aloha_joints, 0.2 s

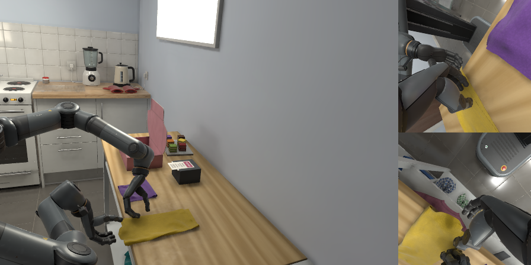R joints 62 37 -87 127 28 -90 -79, 475 20 801, 94 8 -34, -34 -4 -94, 61, tips 17 8 123, 27 85 125, 6 85 125, -16 85 121. L joints 86 55 -88 90 134 -65 -147, 579 66 827, 37 -50 -78, 93 20 32, 28, tips 17 -25 123, 26 -69 124, 6 -69 124, -15 -69 121. Torso joints 536. Base. Camera 368 -857 1478, 39 86 -32, 92 -39 9
[1.509, 0.963, -1.532, 1.565, 2.341, -1.139, -2.558, 0.29, 0.017, -0.025, 0.123, 0.026, -0.069, 0.124, 0.006, -0.069, 0.124, -0.015, -0.069, 0.121, 1.090, 0.640, -1.524, 2.220, 0.494, -1.573, -1.372, 0.63, 0.017, 0.008, 0.123, 0.027, 0.085, 0.125, 0.006, 0.085, 0.125, -0.016, 0.085, 0.121, 0.536, 0.000, 0.000, 0.000]

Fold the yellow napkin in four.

[1.507, 0.961, -1.534, 1.563, 2.339, -1.138, -2.559, 0.32, 0.017, -0.025, 0.123, 0.026, -0.074, 0.125, 0.006, -0.069, 0.124, -0.014, -0.069, 0.121, 1.095, 0.651, -1.513, 2.204, 0.507, -1.552, -1.392, 0.55, 0.017, 0.016, 0.123, 0.027, 0.080, 0.125, 0.006, 0.082, 0.125, -0.016, 0.082, 0.121, 0.536, 0.000, 0.000, 0.000]
